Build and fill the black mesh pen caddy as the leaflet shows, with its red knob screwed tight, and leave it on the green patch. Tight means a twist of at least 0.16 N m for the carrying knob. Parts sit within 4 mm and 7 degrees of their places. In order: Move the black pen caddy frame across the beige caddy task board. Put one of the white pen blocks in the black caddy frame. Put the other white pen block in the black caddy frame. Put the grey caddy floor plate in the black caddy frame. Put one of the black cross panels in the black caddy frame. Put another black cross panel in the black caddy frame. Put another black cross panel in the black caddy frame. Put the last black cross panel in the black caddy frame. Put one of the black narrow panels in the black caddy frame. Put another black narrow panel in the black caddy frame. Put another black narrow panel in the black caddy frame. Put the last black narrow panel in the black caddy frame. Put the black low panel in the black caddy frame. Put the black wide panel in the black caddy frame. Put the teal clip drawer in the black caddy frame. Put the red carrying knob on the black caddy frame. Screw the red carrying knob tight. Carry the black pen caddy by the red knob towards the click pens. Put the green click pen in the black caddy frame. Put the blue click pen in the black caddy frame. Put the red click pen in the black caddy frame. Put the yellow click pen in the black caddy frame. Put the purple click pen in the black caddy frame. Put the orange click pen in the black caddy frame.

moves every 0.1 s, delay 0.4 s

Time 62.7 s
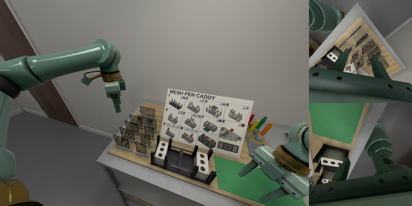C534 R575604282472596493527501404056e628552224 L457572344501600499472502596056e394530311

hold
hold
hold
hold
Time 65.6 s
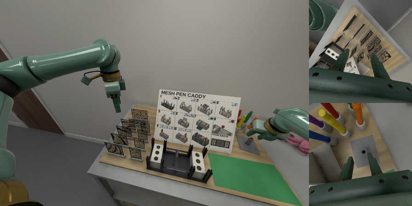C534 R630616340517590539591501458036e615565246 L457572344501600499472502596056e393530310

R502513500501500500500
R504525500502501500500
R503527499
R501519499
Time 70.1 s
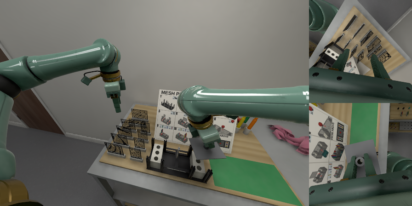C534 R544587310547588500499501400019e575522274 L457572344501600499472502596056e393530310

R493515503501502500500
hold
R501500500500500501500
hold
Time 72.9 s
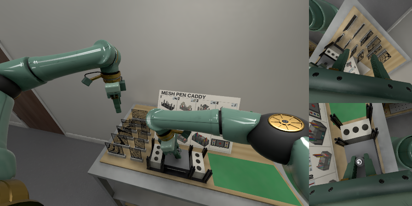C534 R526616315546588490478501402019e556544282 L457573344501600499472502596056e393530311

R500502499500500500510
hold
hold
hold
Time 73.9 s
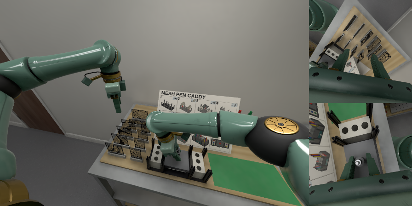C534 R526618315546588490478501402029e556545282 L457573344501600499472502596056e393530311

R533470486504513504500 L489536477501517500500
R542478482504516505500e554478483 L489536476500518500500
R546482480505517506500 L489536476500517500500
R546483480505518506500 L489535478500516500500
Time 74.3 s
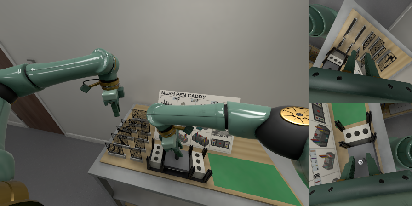C534 R527607314546588490477501403029e559537281 L455580340501600499484501599023e390535308

R546483479505518505500 L492530483500512500500
R545484479504518505500 L495525489500507500500
R546483480504518506500 L498514495500503500500
R546483481505518506500
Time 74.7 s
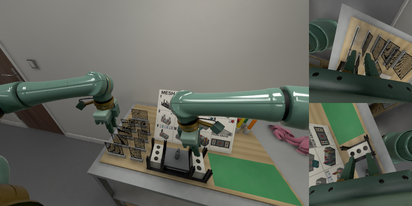C534 R542596307536592488457506410029e579526274 L450595330500600500509500600023e382542302

R546483481505518505500
R546483481505518505500
R546483481505518505500e534503451
R546484481505518506500
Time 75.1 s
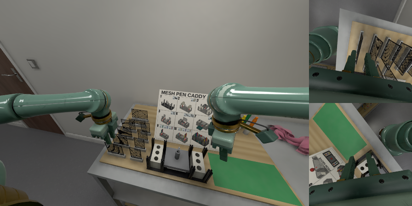C534 R561589299525596488435507424029e600520260 L447606325500600500521500598023e379546299

R546484481504518506500
R546483481504518505500 L500500499
R543483482505517505500
R540485484505516504500
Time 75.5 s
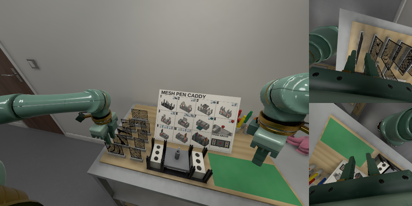C534 R583581290513599492416507446029e619520234 L447606325500600500521500598023e379546299

R531489488503512503500
R520493492502508502500
R510496496
hold
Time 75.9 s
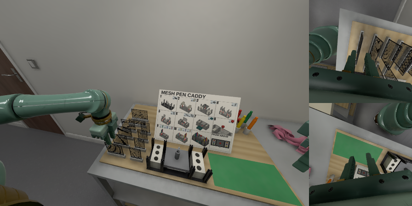C534 R601574283503600498405502469029e626523215 L447606325500600500521500598023e379546299

hold
R500500500
hold
hold
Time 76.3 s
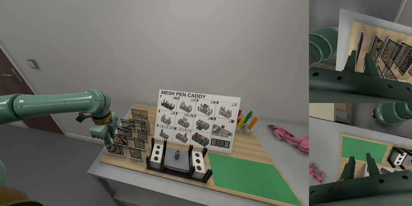C534 R609572280500600500402500479029e627524211 L447606325500600500521500598023e379546299

L501513498
L503526497
L502527497
L501520499
L500510499
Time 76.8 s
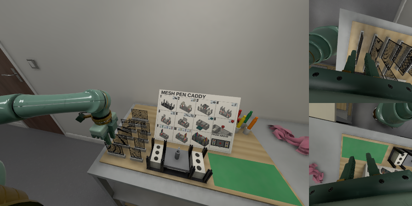C534 R609572280500600500402500479029e627524211 L447608325500600500521500598023e379546299

L500503499
hold
hold
L500500500500500500477
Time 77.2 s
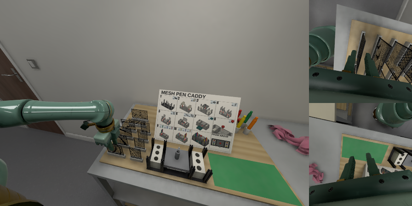C534 R609572280500600500402500479029e627524211 L448617324500600500521500598023e381548300

hold
hold
hold
hold
hold
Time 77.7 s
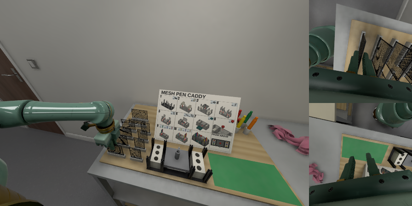C534 R609572280500600500402500479029e627524211 L448617324500600500521500598003e381548300

L500485500
L500470500
L503458502500499500500
L508454504500497500500
L518453509500493500500e515481517
L528457513500489501500
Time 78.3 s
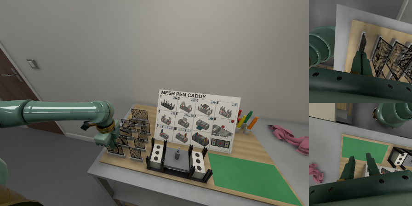C534 R609572280500600500402500479029e627524211 L448613324500600500521500598002e380547300

L537467508500485501500
L543477499500483500500
L545484492501481499500
L546488489501481499500
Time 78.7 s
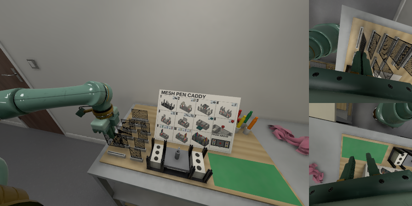C534 R609571280500600500402500479029e627524211 L453594327501600500514500599002e386540306

L546490489500481499500
L545490489500481499500
L545490489500480499500
L545490489500480499500
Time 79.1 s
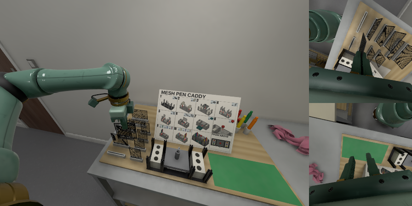C534 R609571280500600500402500479029e627524211 L469585326500600500492500600002e397533314

L546490489500481499500
L546490489501481499500
L545490489501481499500
L545490489501481499500
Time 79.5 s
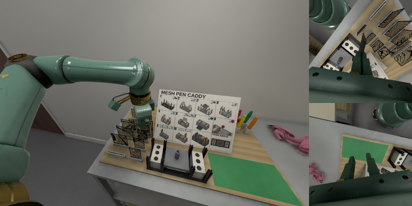C534 R609571280500600500402500479029e627524211 L490581321499600500461500592002e420522322

L546490489500481499500
L546490490500480499500
L546494490500480498500
L545499490501481498500
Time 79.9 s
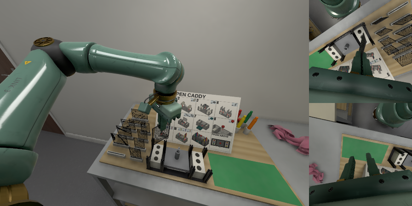C534 R609571280500600500402500479029e627524211 L507577317499600500440499580002e435515322

L545507491501481499500
L546516492501481499500
L546524493500481499500
L544529494500482498500
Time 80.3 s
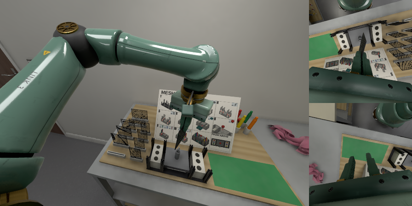C534 R609571280500600500402500479029e627524211 L526574313499600500419499559002e455509318

L532530496501486498500
L519527498501492498500
L508516499
L502506500500499499500
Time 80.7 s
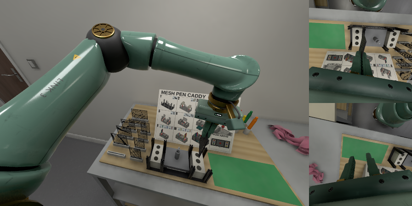C534 R609571280500600500402500479029e627524211 L545580309498600500406499535002e475511312

L500500500
hold
hold
L498503498
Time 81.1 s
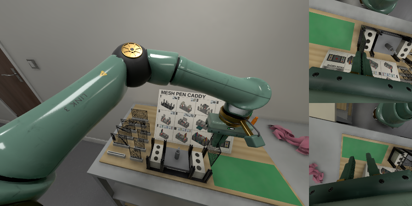C534 R609571280500600500402500479029e627524211 L555590307500600500402500521002e484518309

L496506496499500499500
L496511496
L498517498499500500500
L500527499
L500537500
